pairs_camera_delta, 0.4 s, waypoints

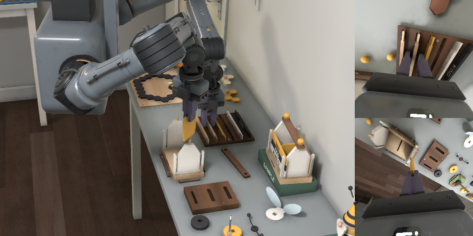R 36 -6 1736, -2 85 53, 83 31 -47, 4. L 111 14 2113, -2 84 53, 97 -11 21, 22. Base. Camera 1165, 2 -85 -53

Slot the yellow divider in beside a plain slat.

R: position x=-13 y=-28 z=+65 rotation rx=-0.8 ry=+27.9 rz=+17.5 grip=-4 | L: position x=+0 y=+0 z=+0
